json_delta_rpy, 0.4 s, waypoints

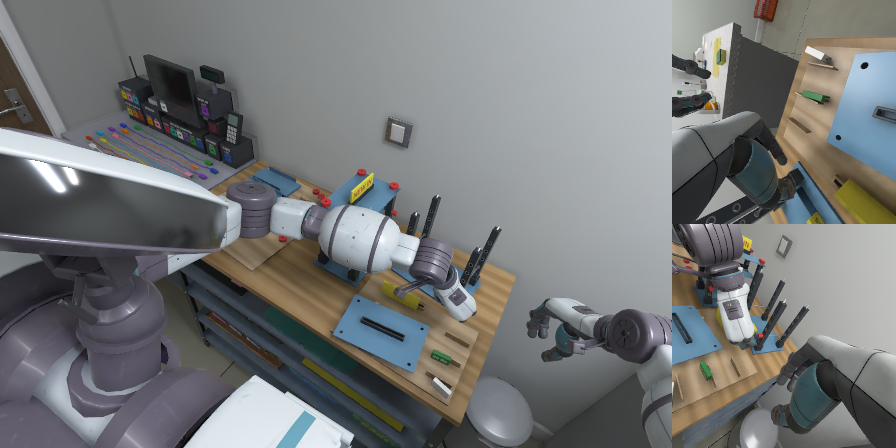R 609 -488 197, 0 1 -100, 89 46 1, 33, tips 22 31 154, 33 84 155, 9 84 154. L 694 -278 96, 65 14 -75, 18 93 33, 13, tips 22 -34 153, 23 -82 155, 8 -54 92. Base. Camera 16 -265 890, 66 34 -67, 50 -86 5

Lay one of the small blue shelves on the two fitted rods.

{"right": {"position": {"x": 0.6, "y": -0.4, "z": -0.1}, "thumb": {"thumb_x": -0.3, "thumb_y": -0.5, "thumb_z": 0.0}, "index": {"index_x": 0.0, "index_y": -0.1, "index_z": 0.0}, "middle": {"middle_x": 0.0, "middle_y": 0.1, "middle_z": 0.0}}, "left": {"position": {"x": -7.0, "y": 14.6, "z": 2.5}, "rotation": {"roll": 0.1, "pitch": 0.1, "yaw": 0.0}, "grip": 0.12, "thumb": {"thumb_x": 0.0, "thumb_y": 2.0, "thumb_z": 0.0}, "index": {"index_x": 0.0, "index_y": -1.0, "index_z": 0.0}, "middle": {"middle_x": -0.1, "middle_y": -0.1, "middle_z": 0.3}}, "base": {"forward": 0.1, "left": 0.1, "turn_left": 0.0}}
